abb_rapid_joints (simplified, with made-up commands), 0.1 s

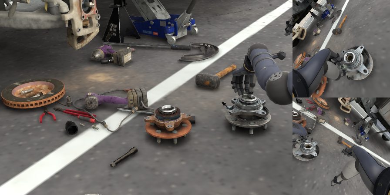R joints 99 54 -93 105 -114 70 -125, 592 -241 364, 0 0 -100, 100 0 0, 96, tips 15 -12 123, 21 106 124, 4 106 125, -13 107 122, -28 104 102. L joints 63 11 -67 64 47 -57 20, 669 -9 173, -1 0 -100, -86 50 1, 17, tips 16 -30 124, 21 -60 125, 4 -62 125, -12 -56 122, -27 -58 109. Torso joints 12. Camera -196 1280 853, 68 -60 -41, -68 -73 -5
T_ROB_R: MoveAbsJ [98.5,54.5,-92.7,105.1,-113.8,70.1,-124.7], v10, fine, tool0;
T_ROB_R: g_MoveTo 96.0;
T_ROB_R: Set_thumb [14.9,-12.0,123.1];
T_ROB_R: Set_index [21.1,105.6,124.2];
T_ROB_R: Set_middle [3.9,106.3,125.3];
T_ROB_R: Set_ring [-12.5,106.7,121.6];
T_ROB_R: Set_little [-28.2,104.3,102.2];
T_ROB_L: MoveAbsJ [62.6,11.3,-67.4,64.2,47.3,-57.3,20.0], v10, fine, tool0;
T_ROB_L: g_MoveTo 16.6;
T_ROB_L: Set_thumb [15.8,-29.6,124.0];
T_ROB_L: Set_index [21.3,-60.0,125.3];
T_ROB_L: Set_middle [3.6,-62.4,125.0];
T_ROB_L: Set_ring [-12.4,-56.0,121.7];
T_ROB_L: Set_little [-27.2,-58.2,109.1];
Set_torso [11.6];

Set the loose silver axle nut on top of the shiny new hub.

T_ROB_L: MoveAbsJ [64.2,3.3,-67.4,52.5,47.7,-53.6,15.8], v500, fine, tool0;
T_ROB_L: g_MoveTo 1.6;
T_ROB_L: Set_thumb [16.6,-39.1,121.6];
T_ROB_L: Set_index [20.3,-55.1,123.3];
T_ROB_L: Set_middle [4.7,-57.8,123.4];
T_ROB_L: Set_little [-27.2,-57.7,109.1];
